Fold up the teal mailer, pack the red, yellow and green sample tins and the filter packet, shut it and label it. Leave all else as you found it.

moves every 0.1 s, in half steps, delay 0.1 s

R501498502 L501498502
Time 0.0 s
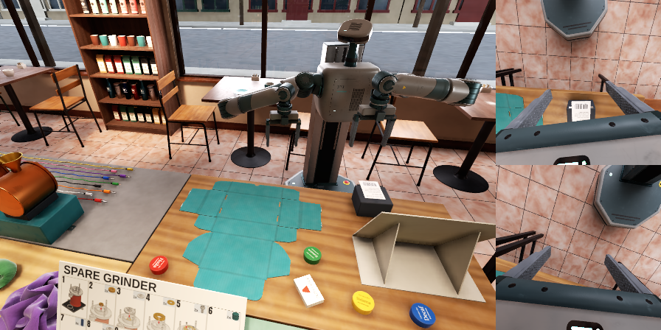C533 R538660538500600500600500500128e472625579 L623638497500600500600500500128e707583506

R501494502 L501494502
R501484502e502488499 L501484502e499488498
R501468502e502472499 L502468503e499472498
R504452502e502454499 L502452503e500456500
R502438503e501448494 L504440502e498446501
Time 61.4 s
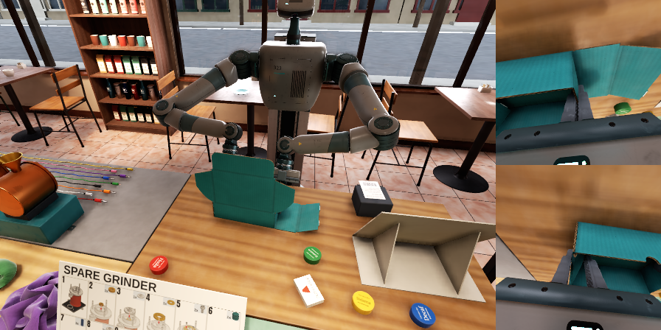C533 R470677463486584447596499473026e404613535 L525682441486584448596500473002e614603459

R493506503502500502490 L501476496506500499500
R496504503502500500490 L499438496513500495500
R498502500500500500491 L499396494525500493500e498410480
R500500500500500500493 L495368495533502492500
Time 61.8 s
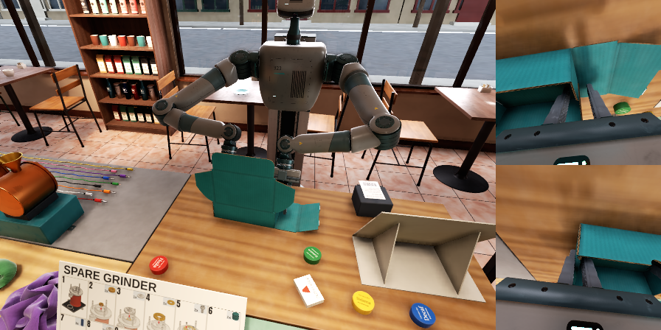C533 R469678463486584447596500473014e403613536 L525679441487586451596500474040e615600458

R502500500500500500494 L477360496538502495500
R502500500500500500494 L452370503538504499495
R502500500500500500495 L412412511534504510500
R502500502500500502495 L378454520528506517483e422494499
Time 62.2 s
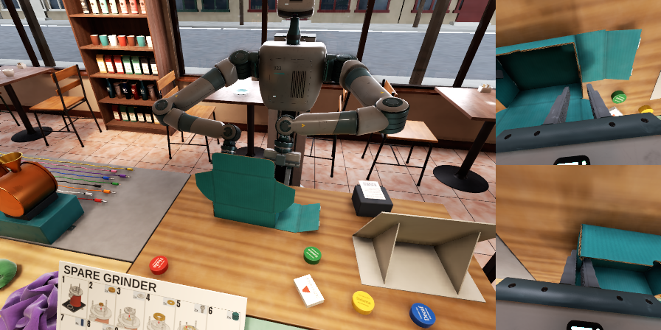C533 R469679463486584447596499473009e403613537 L521657440489595469596502473039e613583455

R502500502500500500495 L356488526521504522500e407520504
R502500502500500500500 L348498527517504523487e402530509
L349506531512502520500e393532515
L352512535509502515493e378528522
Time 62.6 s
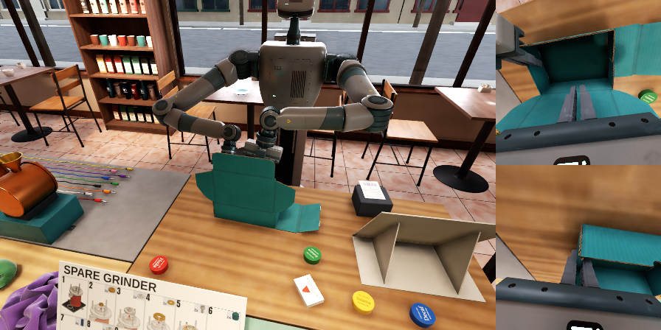C533 R469679463485584447596500473009e403613536 L498651443479596484594516471007e598583456

L354522537506502511500e371528529
L364534535
L405552525503500506500
L450564514
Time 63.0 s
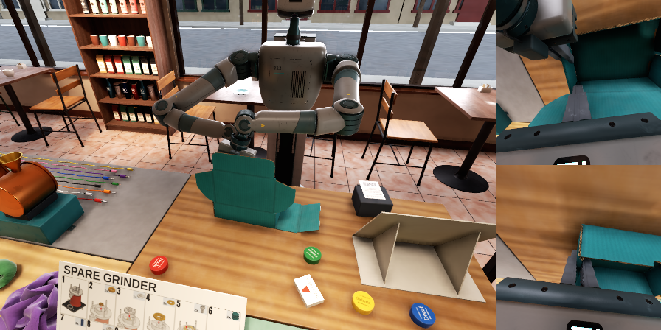C533 R469679463485584447596500473008e403613536 L473655449472596490593524471000e577588460

R502504500 L485564505
R502510500 L498556502
R502518500 L502546502
R502522500 L502546500
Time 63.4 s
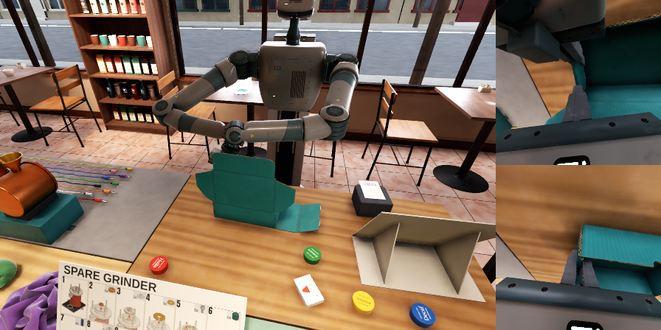C533 R469679463485584447596500473008e403613536 L466665451471595491592526472000e570595463

R502524500 L502548500
hold
hold
R502514500 L502514500
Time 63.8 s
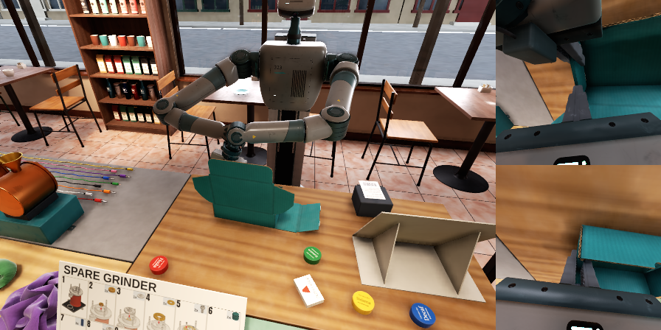C533 R469679463486583447596499473009e403613537 L466665451469595491592527471000e571596464

R502508500 L504482499e499478496
L524440497499500494500e513450485
L549404492497500493500
L595412487494498489500
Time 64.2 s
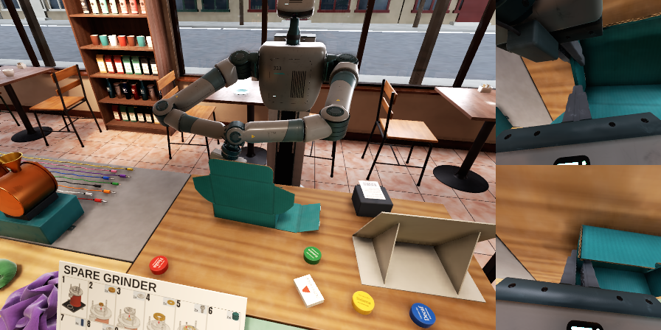C533 R469679463486583447596500473009e403614537 L467663450471595491592526472000e571594463

L631450481495498485500
L652482476497498482500e607474473
L658494475496498480500e608472477
L660496475496498480500
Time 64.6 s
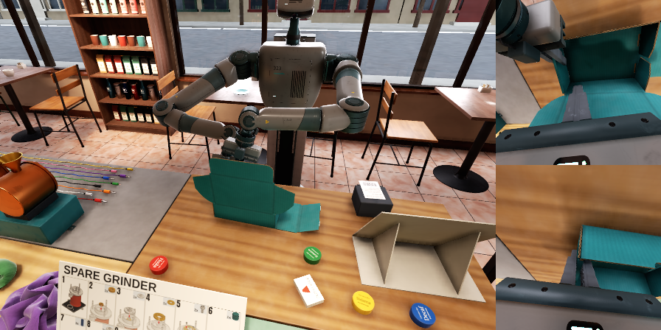C533 R469679463485583447596500473009e403614537 L485652448478597488594518472000e585585457

L662498474496498478500
L662498475498498480500
L660502475500498482510e608482499
L657508478509498484507
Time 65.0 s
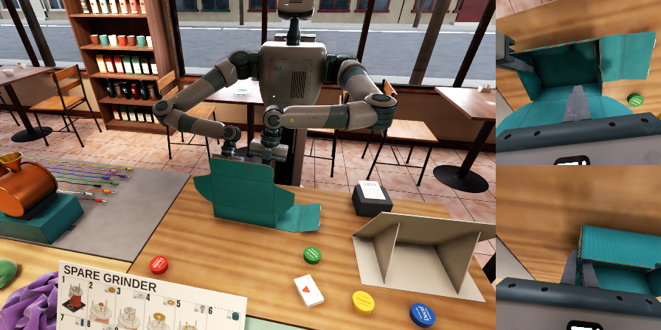C533 R469679463485583447596500473009e403614537 L513651443489598485596507472000e605581455

L651516479518500486523
L645530482522500490500
L637542481523500491532
L624570480517500493500
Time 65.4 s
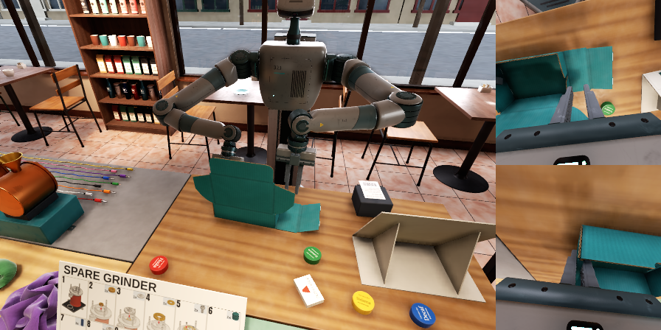C533 R469679463485583447596500473009e403613537 L539654439497600492596501473025e625581456

L606592479509500496516e572540523
L571602486e542550518
L535594493e514548511
L510582498e493546505
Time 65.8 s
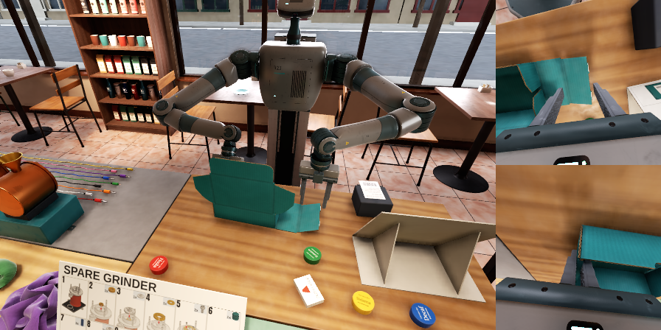C533 R469679463485583447596500473009e403613537 L558668436499600500596501473071e638587460

L498570500e486538503
L489546504
L477520507
L473490509
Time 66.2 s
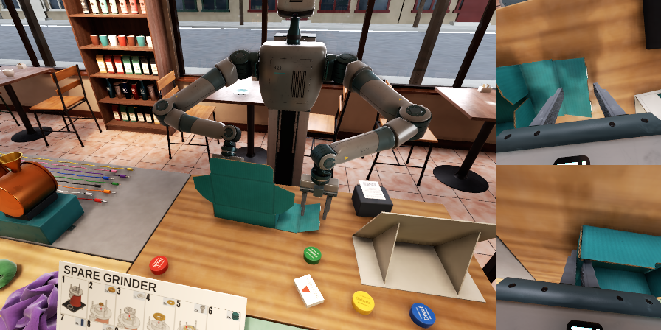C533 R469679463485584447596500473009e403613537 L558681435500600500596500473071e637594461

L473470509
L471458510
L465458511
L460464512
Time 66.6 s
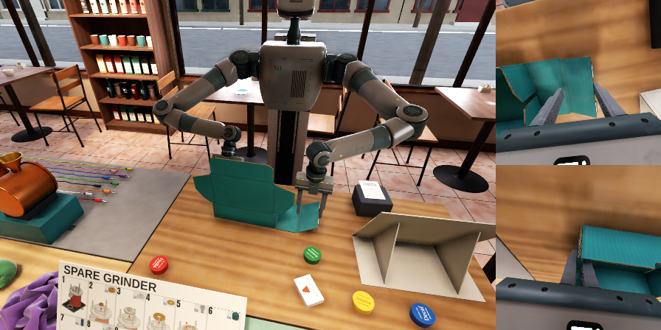C533 R469679463485584447596500473009e403613537 L554678437500600500596500473071e634593460

L460474512
L469486510
L483498505500500502478
L496508503
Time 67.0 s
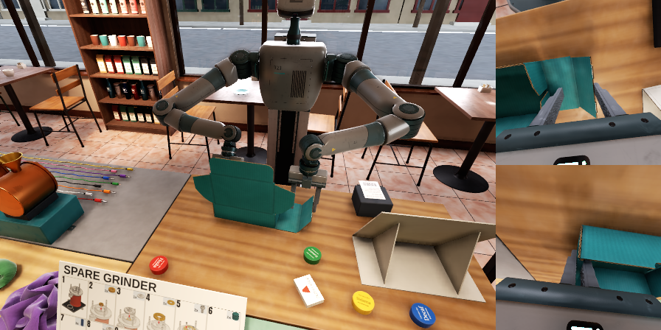C533 R469679463485584447596500473009e404613537 L548673438500600500596500473071e629591459

L502512502500500500460
L502510502502500500460
L500506502500500500470
hold
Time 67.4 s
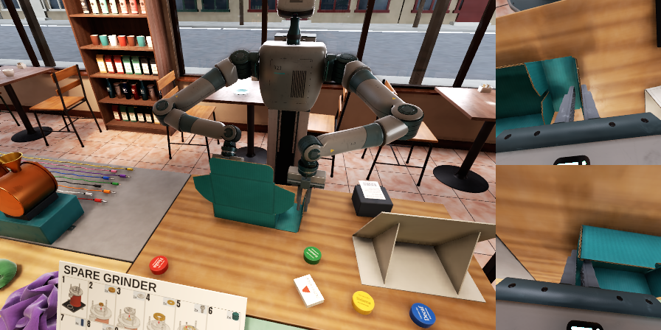C533 R469679463485584447596500473009e403613537 L547674438500600500596500473009e628592459

hold
L500500500500500500500
hold
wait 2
L500488500
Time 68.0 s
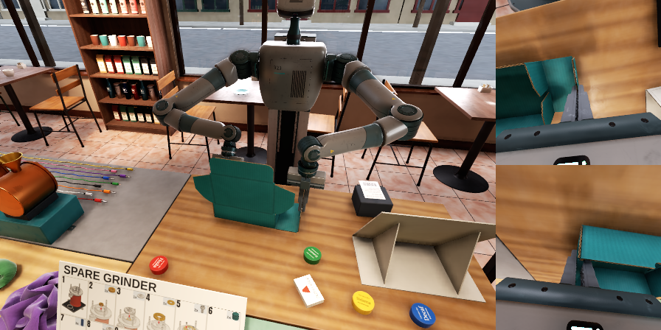C533 R469679463485584447596500473009e403613537 L547674438500600500596500473002e628592459

L498476502
L494460503
L489450504e491472494
L481442506e482464491
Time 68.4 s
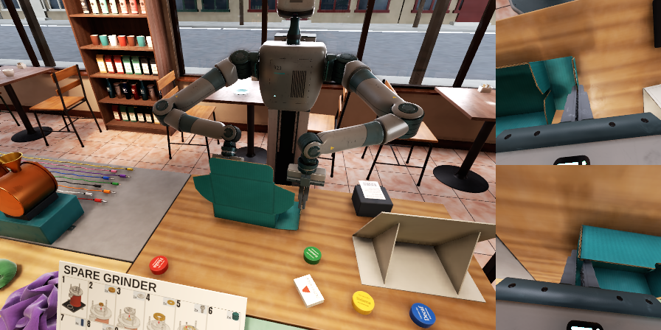C533 R469679463485584447596500473009e403613537 L547670439500600500596500473002e628591458

L471438510
R502506502 L460440512
L452446515
L446456517
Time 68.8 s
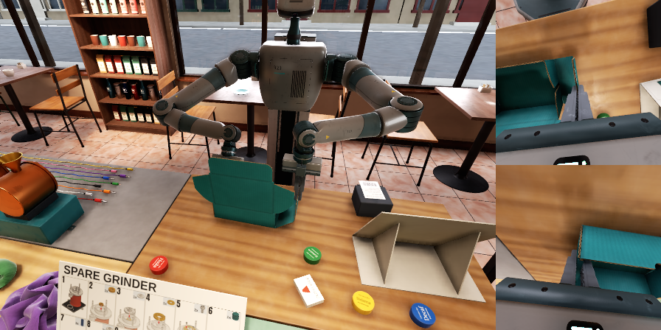C533 R469679463485584447596500473009e403613537 L541660440501600500596499473002e625584457

L446464517
L462478512
L487488505501500504512
L529492492501500506500
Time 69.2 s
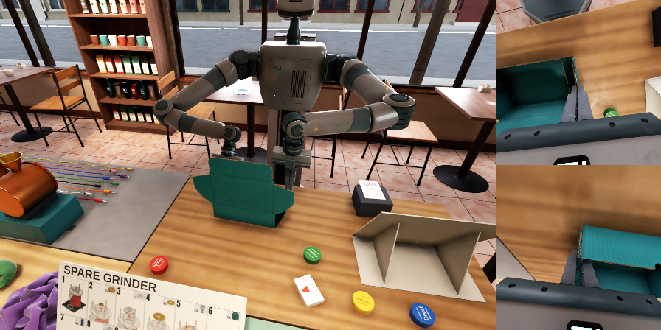C533 R469679463485584447596500473009e403613537 L533655442501600500596499473002e617581456

L568490483502500510511
L599492475503500516500e614502521
L613496472506500519495
L614512470506500521500
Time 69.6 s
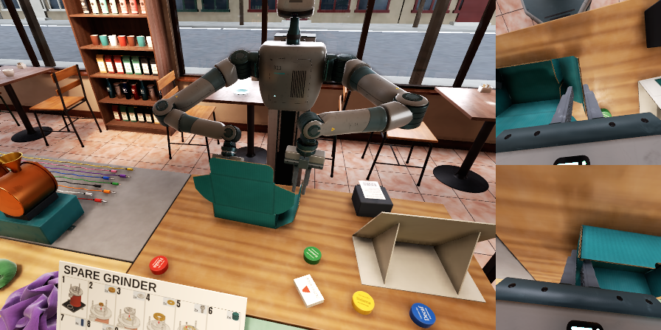C533 R469679463485584447596500473009e404613536 L545653439495600501596506473024e628582457

L607528473506500521484
L582556480505500515500
L553576488502500508476
L520592496
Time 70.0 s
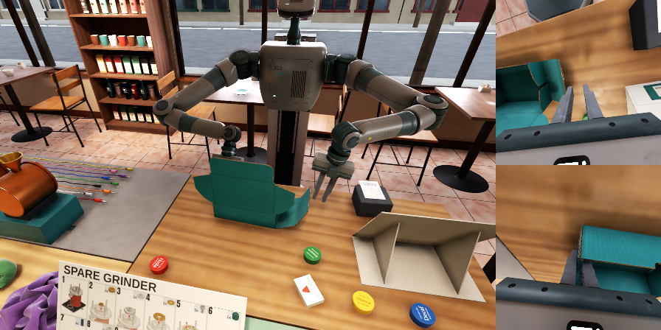C533 R469679463485584447596500473009e403613537 L562659434483598505595518474009e650586464

L496590501e486540501
L467562510e466530490
L446524517e452516483
L429484522e445500478
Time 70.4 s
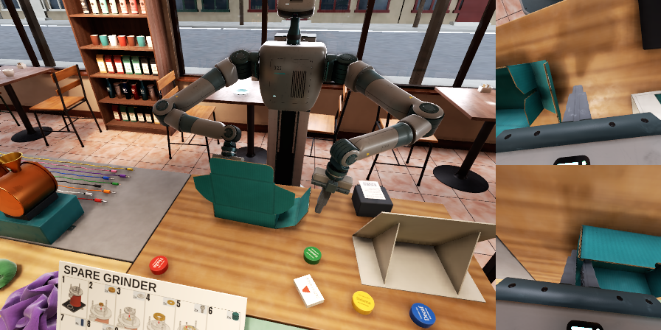C533 R469679463485584447596500473009e403613536 L560673435483598505595518473000e650593466

L425458521
L425440521
R500506502 L427434522
L427438522
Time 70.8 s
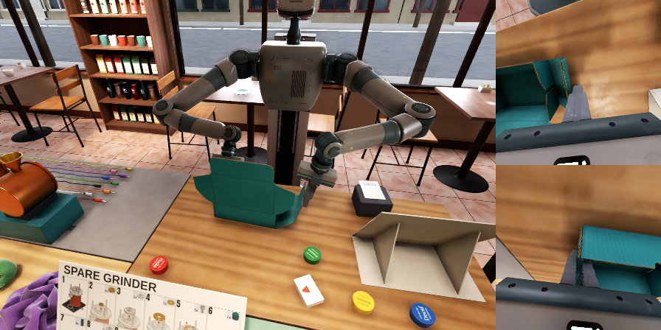C533 R469679463485584447596500473009e404613536 L547666438483598504595517474000e640592462

L425446523
L419458524
L417470524e425482482
L419486524e426492486
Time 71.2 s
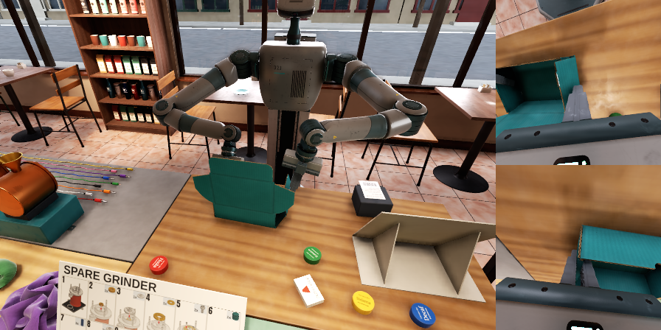C533 R469679463486584447596499473009e403613537 L534658442483598504595517474000e630588458

L429498520
L452502513
hold
L494500503
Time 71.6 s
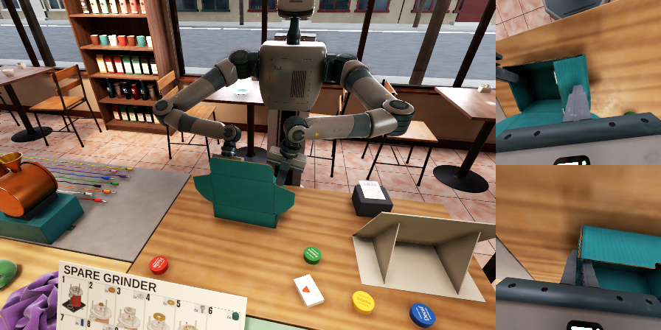C533 R469679463486584447596499473009e404613537 L523657445484599505595517473000e618587456

hold
hold
hold
hold
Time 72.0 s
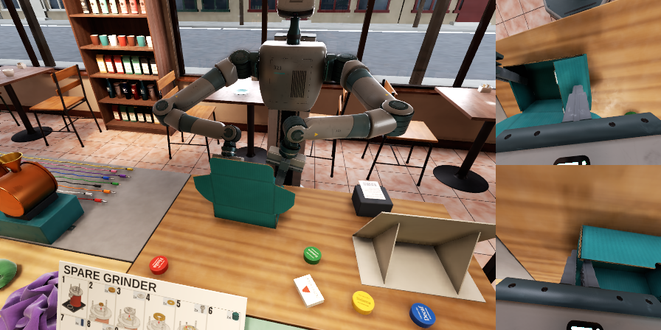C533 R469679463486584447596500473009e404613537 L522657445483598504595517473000e618587456

L500498502
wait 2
L508506498485500485500
L517514495470502471526
L518522497461500475500
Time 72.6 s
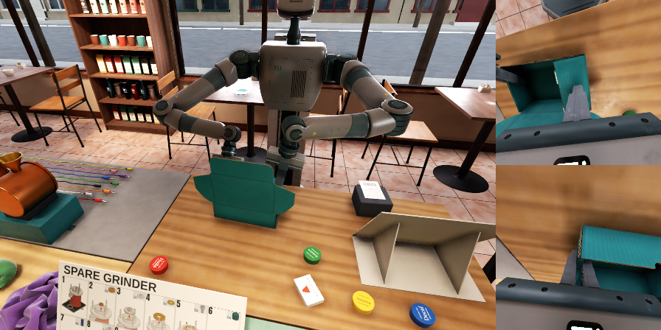C533 R469679463485584447596500473009e404613537 L523658445487599500595512473000e617587456

L515526501462500491540
L509528504464500503530
L503528507467500508515
L498532509469500508500
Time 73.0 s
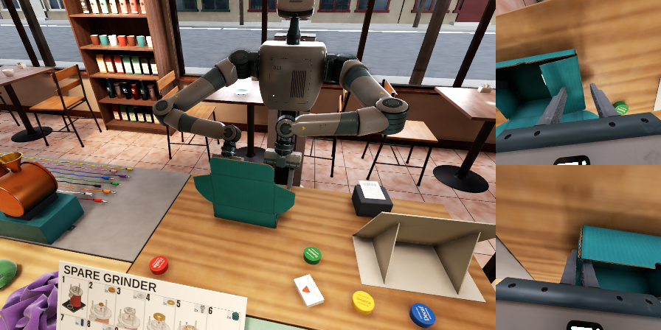C533 R469679463486584447596500473009e404613537 L525662445493597477596500472067e613585456

L494532511473500507500e496526503
L488534512475500507500e490526502
L486532513477502507493e489534504
L490534512481502506500e489538506
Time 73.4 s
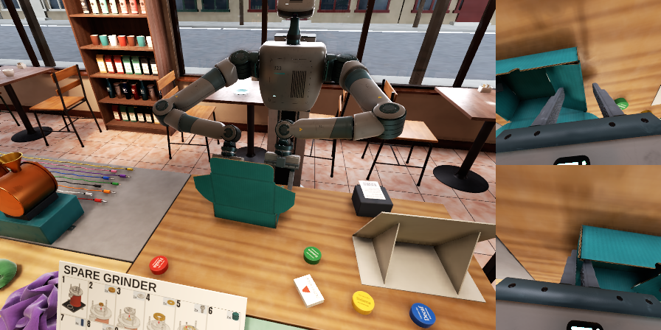C533 R469680463486584447596500473009e403613537 L524668446489591461596500472067e613590456

L500536508483500505492e495536507
L507532505485500505500
L511530504487500505492
L515526501490500502500
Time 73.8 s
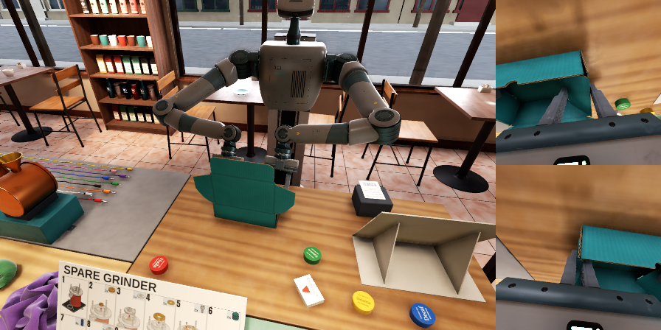C533 R469680463486584447596500473009e403613537 L523673447485586451596500472044e612596457

R500506502500500500531 L515524501494500501489
L514518499
L516514497498500500489
L516510497
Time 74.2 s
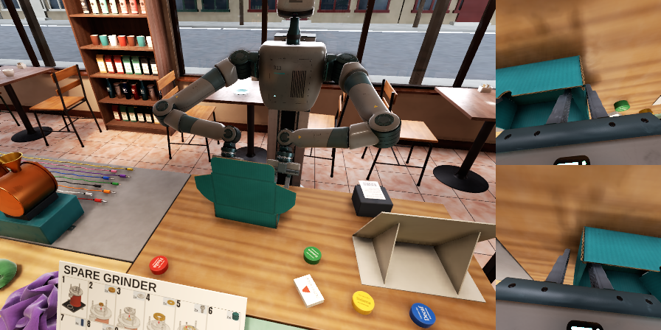C533 R469681463486584447596500473040e404614537 L525677447484584448596500472028e614599458

R502492500502500500500 L512510498500500500490
R502468498508502498500 L510508498502500498490
R501438496517502495500 L504504501502500498490
R499398494527502493500 L504504501502500498491
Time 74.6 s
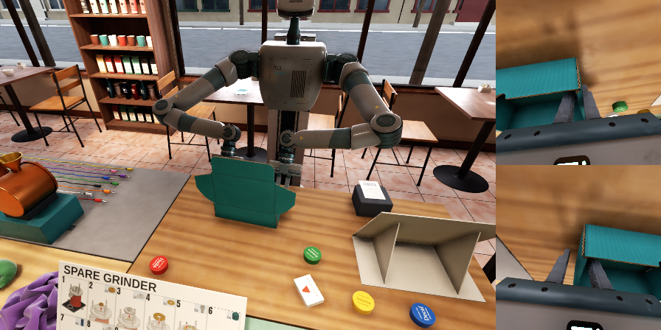C533 R469678463486585450596500473040e403613536 L527678447485584448596500472016e616600459

R502372489537502489500 L502502502500500500492
R524368477536500485500 L500502502500500500493
R552386461533498479494 L500500502500500500494
R587426442522496475500 L500500502500500500495
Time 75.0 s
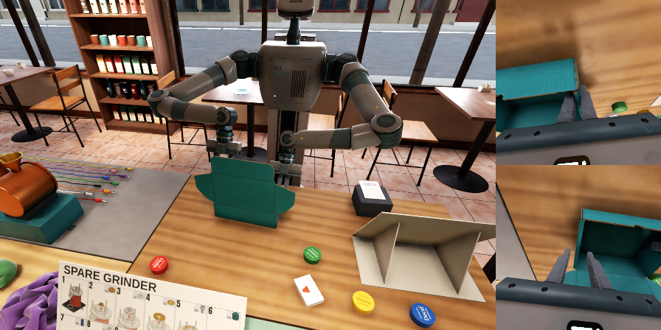C533 R470658460492594467596498472040e403599529 L527678447485584448596500472010e616600459

R610462428513496471482 L500500500500500500495
R627488422504496471500 L500500500500500500495
R634498423501496473488
R638506432500498480500
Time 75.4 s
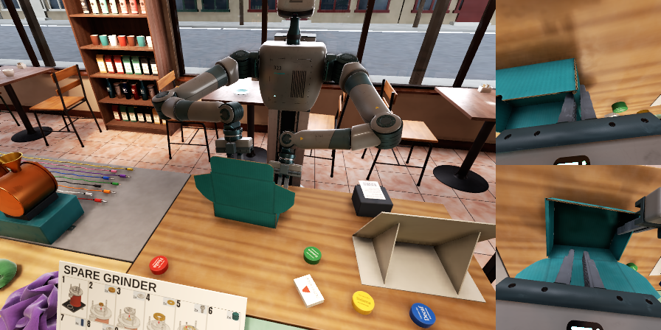C533 R489651448509596475595484474008e413596515 L527678447485584448596500472008e616600459

R641512442499498486493
R643522450500498488500
R636534455500498490500
R596552471
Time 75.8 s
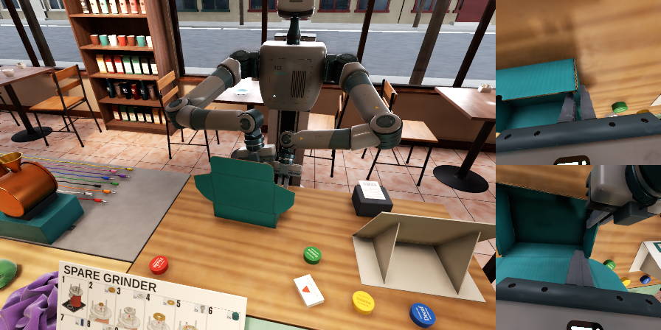C533 R513654437518595476594476475000e429600502 L527678447485584448596500472008e615600459

R552566486 L500500502
R516566497 L500506502
R502554500 L500512502
R500546502 L500518502
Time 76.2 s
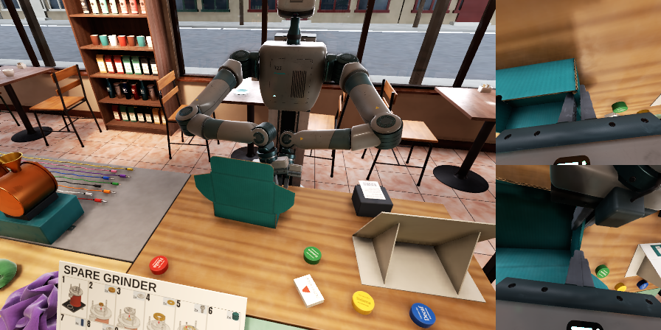C533 R523664434520595477593474475000e439606498 L527678447485584448596500472008e615600459

R500544502 L500524502
R500546502
hold
R500544502 L500522502502500500490
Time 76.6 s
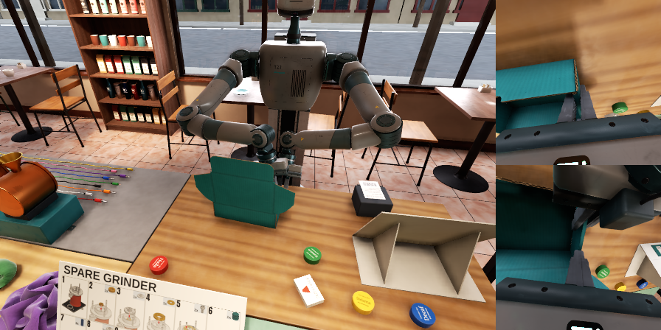C533 R523665434521595475593473475000e439608499 L527679447484584448596501472009e616601459

hold
hold
hold
hold
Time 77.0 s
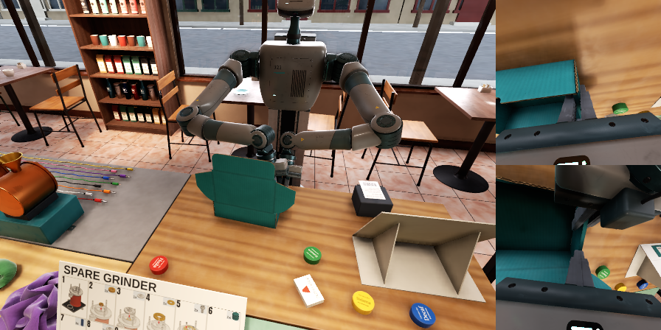C533 R523666434521595475593473475000e439608499 L527680447484584448596501472009e616602459

hold
L500502498500500500500
hold
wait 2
L500500500500500500500
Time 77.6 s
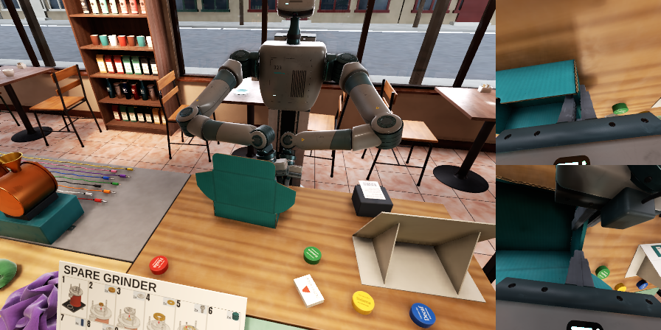C533 R523666434522595476593472475000e439608499 L527680447483584448596501472009e617602459

hold
hold
hold
L500500500500500500500
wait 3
R499510506503502507500 L500500500500500500531
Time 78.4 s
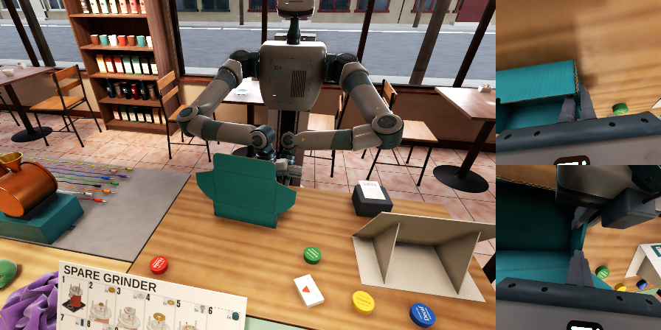C533 R523666434522595476593472475000e439608499 L527680447483584448596502472009e617602459

R500476512504502511500
R500426520505504517500
R494378530506506519500 L502492502502500498500
R458374545507514517500 L501472506507500495500
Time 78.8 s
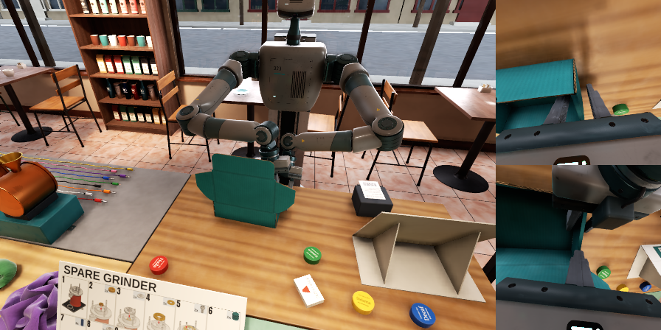C533 R523660436515596478594479473000e441605496 L527680446483584448596502472040e617602459

R418402559510524510510 L499446506517500491500
R378442566513534504507 L498406502528500488500e495418483
R358466568514538499500 L496368501538500486500e496390480
R353482571514540497504 L498342502542500488500e499378484
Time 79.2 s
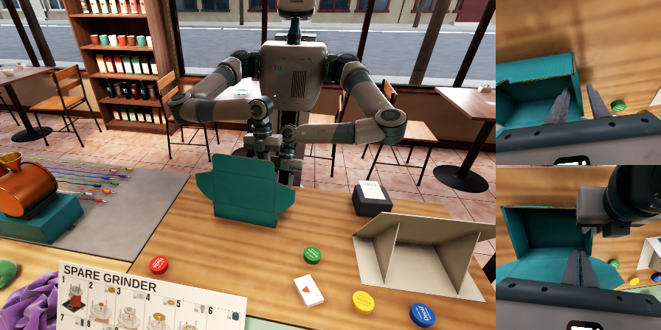C533 R509644445507598482590486459004e434593497 L527669447488590458596500472040e616595457

R353484571514540497513 L499332504538500488500e496380489
R353486573512542500500 L501328504529500492500
R353486571512542500507 L502332500519500494500
R353486571512542500500 L512342477
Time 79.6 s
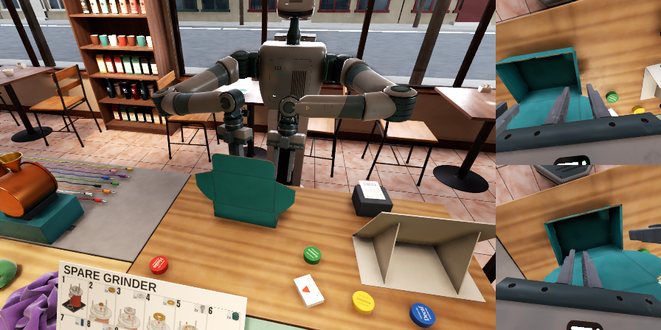C533 R483641457505599487577488437024e415592512 L527641446493597477596500472040e616574455

R353484571512542500506 L523364449506500499504
R355486571513542502500 L541408408504500499500e528456507
R356486569513540502507 L555454375504500499511e532478506
R356486569511540502500 L563488355
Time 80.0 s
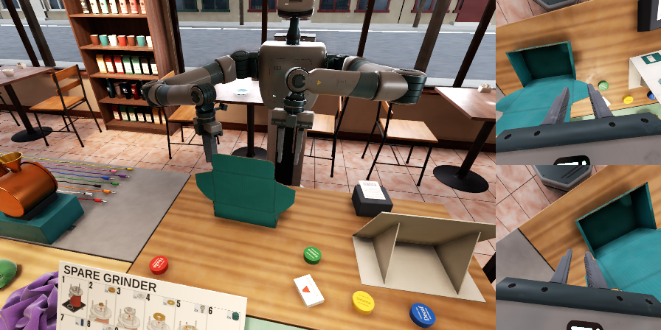C533 R458639469503600493559492419037e399589531 L531619436494598481596500472055e618561456

R360486568511540504507 L565510353502498500514
R379486560509534504500 L560546366
R405488547507528503505 L551586386500498500511
R443492530 L542624410
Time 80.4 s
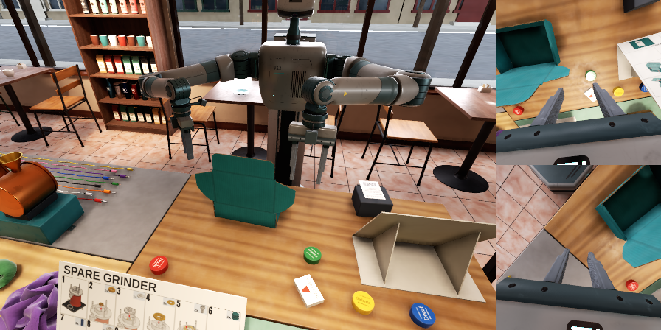C533 R434637480501600498539498408049e389585550 L541623412495599484596501472079e623562456

R474496513502508502500 L533646430498500498507e493580497
R495498505 L527656442e483582497
L525654448498500498509e482582501
L522634455e480576504
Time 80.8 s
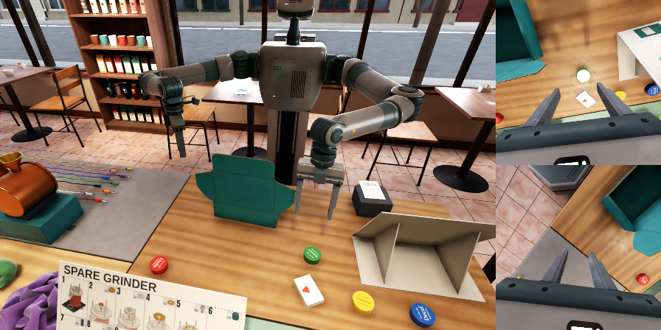C533 R429636482500600499534499406049e387584555 L546647399495599484596500472096e622575456

L518608466e480564504
L510566480e484540503
hold
hold
